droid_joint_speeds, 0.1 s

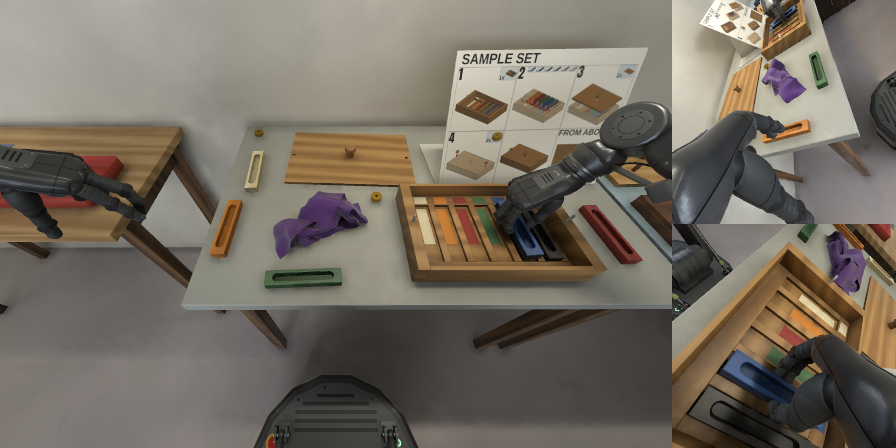R joints 94 68 -85 83 113 -85 -76, 480 -395 38, -3 -19 -98, -1 98 -19, 27, tips 15 25 125, 24 67 125, 7 67 126, -10 43 56, -22 42 50. L joints 68 87 -41 105 122 -83 -50, 399 377 154, 0 0 -100, -34 94 0, 96, tips 15 12 123, 23 -106 124, 6 -106 125, -10 -40 66, -21 -38 60. Torso joints 174. Base. Head 0 43. Camera 162 0 466, 60 0 -80, 0 -100 0

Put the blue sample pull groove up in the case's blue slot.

[-0.04, 0.02, 0.02, 0.03, 0.06, 0.06, -0.02, 0.88, 0.000, 0.000, 0.000, 0.000, 0.000, 0.000, 0.000, 0.000, 0.000, 0.000, 0.000, 0.000, 0.000, 0.000, 0.000, 0.00, -0.01, 0.00, -0.01, -0.01, -0.01, 0.00, 0.00, 0.000, 0.000, 0.000, 0.000, 0.000, 0.000, 0.000, 0.000, 0.000, 0.000, 0.000, 0.000, 0.000, 0.000, 0.000, 0.000, 0.000, 0.000, 0.00, 0.00, 0.00]
